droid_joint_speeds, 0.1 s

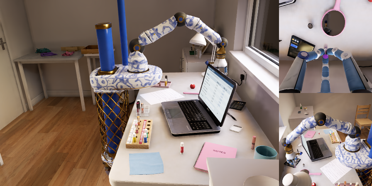R joints -9 55 -7 72 7 54 -60, 631 42 140, -1 -1 -100, 50 87 -1, 9, tips 0 -12 146, 11 6 146, -11 6 146. Torso joints 573. Base. Camera 306 -1600 695, -14 92 -37, 99 13 -5

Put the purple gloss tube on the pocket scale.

[0.38, 0.41, 0.02, -0.77, -0.02, 0.35, -0.27, 1.00, 0.000, 0.000, 0.000, 0.000, 0.000, 0.000, 0.000, 0.000, 0.000, 0.001, 0.000, 0.000, 0.00]
